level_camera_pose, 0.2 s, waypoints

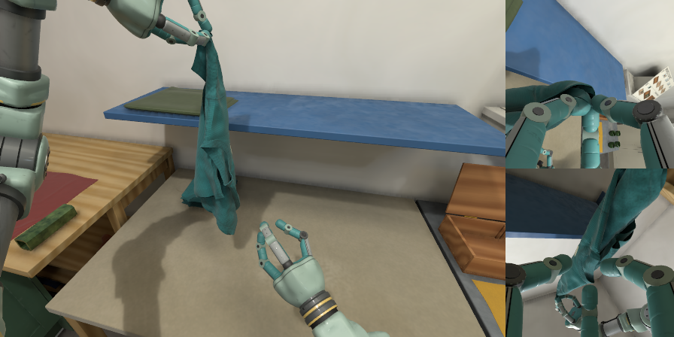R 33 373 355, -47 -22 85, -88 1 -48, 32, tips 0 -30 145, 18 11 144, -18 11 144. L -87 19 484, 69 41 59, 31 -91 27, 0, tips 0 10 144, 5 -5 142, -5 -2 141. Base. Head 14 32. Camera 618, 0 53 85, 100 0 0
R508593339453478585412501452032t500500500i500500500m500500500 L478505371569541559531409527000t500500500i500500500m500500500 B500500500 E500500

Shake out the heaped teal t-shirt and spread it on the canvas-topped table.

R504593340457475586411500455023t500505500m501499500 L478505371569541559531409527014t500481488i479514482m520511483
